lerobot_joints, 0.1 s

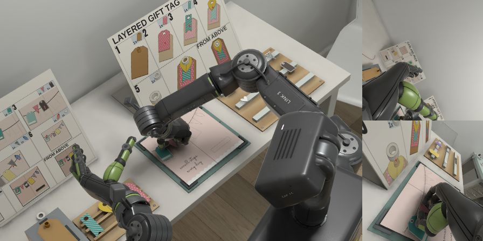R joints 96 25 -115 80 -96 98 -20, 529 -228 6, 10 6 -99, -25 -96 -8, 7, tips 18 31 107, 18 61 108, 6 45 66, -10 42 59, -22 41 53. L joints 75 43 -18 138 56 -92 149, 416 130 456, 52 -86 5, -83 -48 27, 96, tips 15 12 123, 21 -106 124, 4 -106 125, -13 -107 122, -28 -104 102. Torso joints 331. Base. Camera -157 639 1389, 39 -52 -76, -84 -55 -5
{"right_j1.pos": 96.5, "right_j2.pos": 25.1, "right_j3.pos": -115.0, "right_j4.pos": 79.9, "right_j5.pos": -95.8, "right_j6.pos": 98.0, "right_j7.pos": -20.1, "right_grip.pos": 7, "right_thumb_x.pos": 17.9, "right_thumb_y.pos": 31.2, "right_thumb_z.pos": 106.5, "right_index_x.pos": 18.2, "right_index_y.pos": 61.0, "right_index_z.pos": 107.7, "right_middle_x.pos": 6.2, "right_middle_y.pos": 44.6, "right_middle_z.pos": 66.0, "right_ring_x.pos": -9.7, "right_ring_y.pos": 41.6, "right_ring_z.pos": 58.6, "right_little_x.pos": -21.6, "right_little_y.pos": 41.2, "right_little_z.pos": 53.2, "left_j1.pos": 75.1, "left_j2.pos": 43.2, "left_j3.pos": -18.5, "left_j4.pos": 138.0, "left_j5.pos": 55.7, "left_j6.pos": -91.6, "left_j7.pos": 148.8, "left_grip.pos": 100, "left_thumb_x.pos": 15.1, "left_thumb_y.pos": 12.0, "left_thumb_z.pos": 123.1, "left_index_x.pos": 21.1, "left_index_y.pos": -105.6, "left_index_z.pos": 124.2, "left_middle_x.pos": 3.9, "left_middle_y.pos": -106.2, "left_middle_z.pos": 125.3, "left_ring_x.pos": -12.6, "left_ring_y.pos": -106.9, "left_ring_z.pos": 121.5, "left_little_x.pos": -28.1, "left_little_y.pos": -104.4, "left_little_z.pos": 102.2, "t1.pos": 331.0, "forward.pos": 0.0, "left.pos": 0.0, "turn_left.pos": 0.0}

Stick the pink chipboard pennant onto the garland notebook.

{"right_j1.pos": 96.3, "right_j2.pos": 25.5, "right_j3.pos": -114.8, "right_j4.pos": 80.3, "right_j5.pos": -95.9, "right_j6.pos": 97.4, "right_j7.pos": -20.0, "right_grip.pos": 0, "right_thumb_x.pos": 17.7, "right_thumb_y.pos": 32.7, "right_thumb_z.pos": 104.8, "right_index_x.pos": 18.9, "right_index_y.pos": 57.1, "right_index_z.pos": 105.8, "right_middle_x.pos": 6.2, "right_middle_y.pos": 44.6, "right_middle_z.pos": 65.9, "right_ring_x.pos": -9.8, "right_ring_y.pos": 41.7, "right_ring_z.pos": 58.4, "right_little_x.pos": -21.0, "right_little_y.pos": 40.8, "right_little_z.pos": 53.6, "left_j1.pos": 75.1, "left_j2.pos": 43.2, "left_j3.pos": -18.5, "left_j4.pos": 138.0, "left_j5.pos": 55.7, "left_j6.pos": -91.6, "left_j7.pos": 148.7, "left_grip.pos": 100, "left_thumb_x.pos": 15.0, "left_thumb_y.pos": 12.0, "left_thumb_z.pos": 123.1, "left_index_x.pos": 21.1, "left_index_y.pos": -105.6, "left_index_z.pos": 124.2, "left_middle_x.pos": 3.9, "left_middle_y.pos": -106.2, "left_middle_z.pos": 125.3, "left_ring_x.pos": -12.6, "left_ring_y.pos": -106.9, "left_ring_z.pos": 121.5, "left_little_x.pos": -28.1, "left_little_y.pos": -104.4, "left_little_z.pos": 102.2, "t1.pos": 331.0, "forward.pos": 0.0, "left.pos": 0.0, "turn_left.pos": 0.0}
